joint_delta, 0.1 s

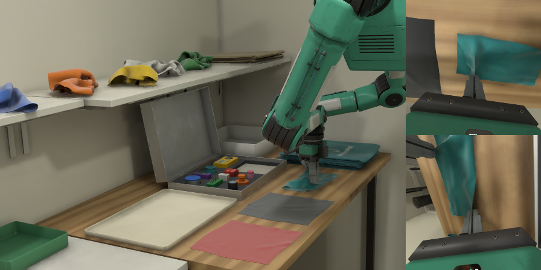R joints 9 35 -27 85 50 -104 -68, 386 -346 25, -47 9 -88, 88 -3 -48, 2. L joints 29 -8 -85 76 30 -88 75, 314 -191 34, -3 1 -100, -13 -99 0, 2. Torso joints 842. Base. Camera -279 1518 585, 50 -84 -21, -87 -50 -4

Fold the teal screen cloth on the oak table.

R500500500500500500500498 L502501501498502501494498 B500500500
